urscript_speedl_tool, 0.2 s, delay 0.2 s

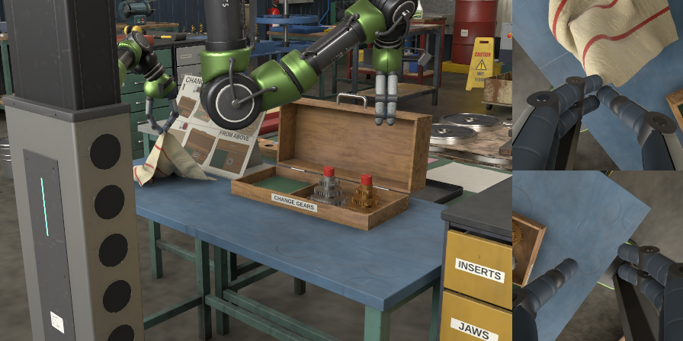R 256 279 1318, 0 100 -2, -15 -2 -99, 39, tips 0 -28 145, 12 28 146, -12 28 146. L -273 418 1836, -2 100 -1, 98 2 19, 0, tips 0 9 146, 12 -4 148, -12 -4 147. Base. Camera 600, 0 29 96, 100 1 0

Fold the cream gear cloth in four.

speedl(in_tool([0.000, 0.000, -0.019, 0.00, 0.00, 0.00]), a=5) # right
rq_move(176) # right
set_thumb([0.000, 0.000, 0.000]) # right
set_index([0.000, 0.000, 0.000]) # right
set_middle([0.000, 0.000, 0.000]) # right
speedl(in_tool([0.000, 0.000, -0.019, 0.00, 0.00, 0.00]), a=5) # left
rq_move(255) # left
set_thumb([0.000, 0.000, 0.000]) # left
set_index([0.000, 0.000, 0.000]) # left
set_middle([0.000, 0.000, 0.000]) # left
set_base([0.000, 0.000, 0.00])
